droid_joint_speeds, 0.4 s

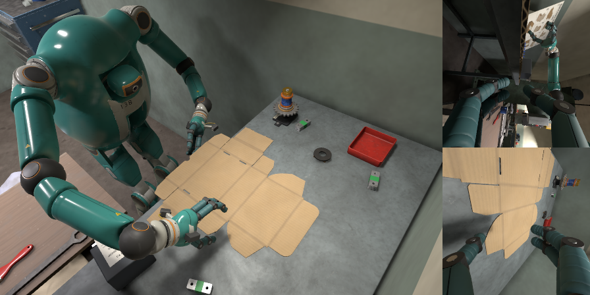R joints 69 57 -49 46 -52 69 89, 648 -294 940, 30 73 -61, 3 63 78, 77, tips 0 -62 147, 12 32 146, -12 33 147. L joints 20 32 -39 105 -69 27 -82, 388 -36 848, 30 -95 -7, 3 -6 100, 22, tips 0 20 145, 12 -19 147, -12 -19 147. Torso joints 471. Base. Camera 896 -593 1614, -38 57 -72, 88 46 -10

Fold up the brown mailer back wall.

[-0.36, 0.10, 0.16, 0.35, 0.28, -0.77, 0.74, 0.57, 0.000, 0.054, 0.002, 0.000, 0.000, 0.000, 0.000, 0.000, 0.000, 0.00, 0.00, 0.00, 0.00, 0.00, 0.00, 0.00, 0.82, 0.000, 0.000, 0.000, 0.000, 0.000, 0.000, 0.000, 0.000, 0.000, 0.000, 0.000, 0.000, 0.000]
